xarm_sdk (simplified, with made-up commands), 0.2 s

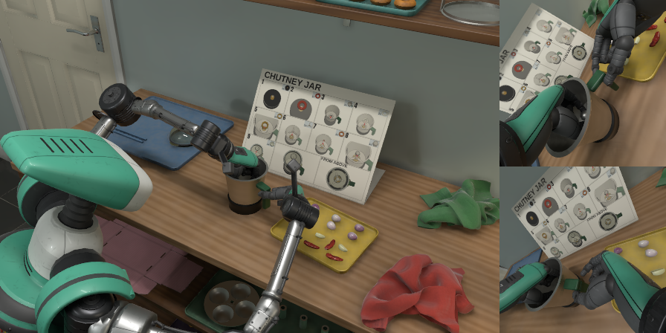R 637 -36 94, -35 84 -41, 93 25 -28, 20, tips 15 22 124, 15 71 125, 7 43 74, -10 40 66, -21 39 59. L 607 52 69, 2 14 -99, -100 4 -2, 7, tips 19 -32 124, 15 -62 126, 7 -45 62, -10 -43 55, -22 -42 51. Base. Camera 160 -889 878, 36 73 -58, 90 -44 0
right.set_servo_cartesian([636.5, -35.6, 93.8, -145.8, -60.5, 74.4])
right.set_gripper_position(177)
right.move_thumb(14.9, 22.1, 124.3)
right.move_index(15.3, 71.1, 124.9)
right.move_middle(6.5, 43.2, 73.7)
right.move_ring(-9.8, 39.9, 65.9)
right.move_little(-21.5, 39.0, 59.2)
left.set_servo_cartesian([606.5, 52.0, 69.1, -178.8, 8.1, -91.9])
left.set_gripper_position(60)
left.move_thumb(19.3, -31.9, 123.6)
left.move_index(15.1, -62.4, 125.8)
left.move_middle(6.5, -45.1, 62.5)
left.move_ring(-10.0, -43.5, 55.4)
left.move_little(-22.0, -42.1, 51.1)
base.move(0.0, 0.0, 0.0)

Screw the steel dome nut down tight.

right.set_servo_cartesian([637.3, -35.6, 93.7, -145.7, -60.5, 74.3])
right.set_gripper_position(138)
right.move_thumb(15.7, 26.2, 123.7)
right.move_index(15.2, 70.9, 124.8)
right.move_middle(6.5, 43.2, 73.1)
right.move_ring(-9.9, 39.8, 65.9)
right.move_little(-21.2, 39.1, 58.9)
left.set_servo_cartesian([606.0, 51.2, 68.5, -178.9, 8.1, -98.4])
left.set_gripper_position(0)
left.move_thumb(9.1, -45.8, 118.7)
left.move_index(18.8, -41.3, 118.5)
left.move_middle(6.5, -45.1, 62.4)
left.move_ring(-10.1, -43.7, 55.2)
left.move_little(-21.3, -41.3, 51.3)
base.move(-0.1, 0.0, 0.0)
